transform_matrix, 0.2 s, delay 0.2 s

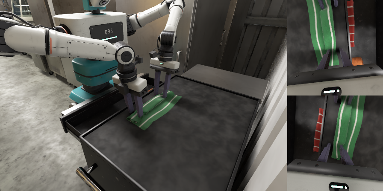R 431 -144 977, 3 17 -99, 100 -1 3, 40. L 434 42 977, 3 -17 -98, -100 0 -3, 39. Base. Camera 780 -538 1382, -52 67 -53, 79 61 0
right matrix: 0.001 1.000 0.028 0.431 0.986 -0.006 0.167 -0.144 0.167 0.027 -0.986 0.977; gripper: 0.040
left matrix: -0.005 -1.000 0.031 0.434 -0.985 0.000 -0.172 0.042 0.172 -0.031 -0.985 0.977; gripper: 0.039
base: 0.000 0.000 0.000

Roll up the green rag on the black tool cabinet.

right matrix: 0.002 1.000 0.029 0.432 0.986 -0.007 0.167 -0.144 0.167 0.029 -0.986 0.976; gripper: 0.033
left matrix: -0.011 -1.000 0.022 0.435 -0.985 0.007 -0.172 0.042 0.172 -0.024 -0.985 0.975; gripper: 0.033
